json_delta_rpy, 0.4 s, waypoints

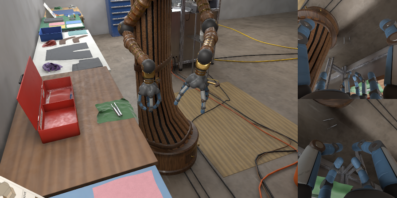R 79 -457 834, 0 0 -100, 61 -79 0, 39, tips 0 -30 179, 30 0 179, 0 29 179, -30 0 179. L 333 -392 914, -18 -3 -98, 79 -61 -12, 195, tips 0 109 179, 110 0 179, 0 -110 179, -110 0 179. Base. Camera 654 -1505 1599, -42 75 -51, 88 47 -3

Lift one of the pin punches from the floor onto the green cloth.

{"right": {"position": {"x": -13.1, "y": 19.8, "z": -136.0}, "rotation": {"roll": 0.0, "pitch": 0.0, "yaw": -25.6}, "thumb": {"thumb_x": 0.0, "thumb_y": -0.1, "thumb_z": 0.0}, "index": {"index_x": -0.7, "index_y": 0.0, "index_z": -0.1}, "middle": {"middle_x": 0.0, "middle_y": -0.7, "middle_z": 0.0}, "ring": {"ring_x": 0.4, "ring_y": 0.0, "ring_z": 0.0}}, "left": {"position": {"x": 0.6, "y": 1.5, "z": -0.9}, "rotation": {"roll": 0.1, "pitch": -0.3, "yaw": -0.1}, "thumb": {"thumb_x": 0.0, "thumb_y": -0.1, "thumb_z": 0.0}, "index": {"index_x": -0.1, "index_y": 0.0, "index_z": 0.1}, "middle": {"middle_x": 0.0, "middle_y": 0.1, "middle_z": 0.1}, "ring": {"ring_x": 0.1, "ring_y": 0.0, "ring_z": 0.1}}, "base": {"forward": -0.1, "left": -0.1, "turn_left": 0.0}}
